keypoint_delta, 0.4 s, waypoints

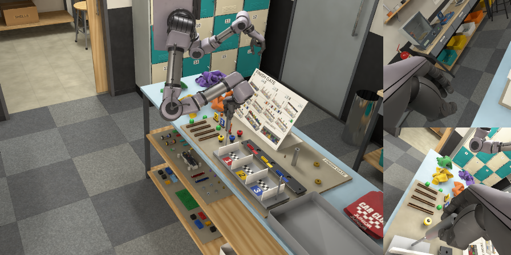R 220 963 1509, 2 100 4, -25 -3 97, 14, tips 15 33 123, 22 62 125, 5 63 125, -12 43 56, -28 40 51. L 424 879 2090, 0 100 0, -100 0 1, 17, tips 15 -31 124, 22 -62 126, 5 -63 125, -11 -40 66, -27 -38 59. Base. Camera 1203, 2 57 82, 100 -4 0

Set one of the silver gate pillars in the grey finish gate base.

R501576500496499513503500485t504526489i499488496m500487494r500500500l500500500 L500500500496500500505500500t500500500i500500500m500500500r500500499l500500500
